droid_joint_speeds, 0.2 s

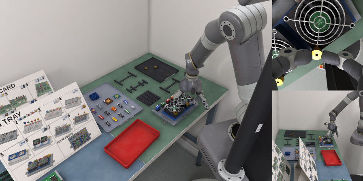R joints -77 18 -67 138 17 44 81, 396 90 70, 0 0 -100, -25 -97 0, 14, tips 0 -21 158, 30 94 177, 0 16 160, -30 101 174. Torso joints 736. Base. Camera -386 576 885, 75 -19 -63, -27 -96 -3

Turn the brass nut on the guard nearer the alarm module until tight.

[-0.02, -0.01, -0.02, 0.01, -0.01, 0.00, 0.01, 0.87, 0.000, -0.017, -0.001, 0.000, 0.000, 0.000, 0.000, 0.015, -0.001, 0.000, 0.000, 0.000, 0.000, 0.000, 0.000, 0.00]
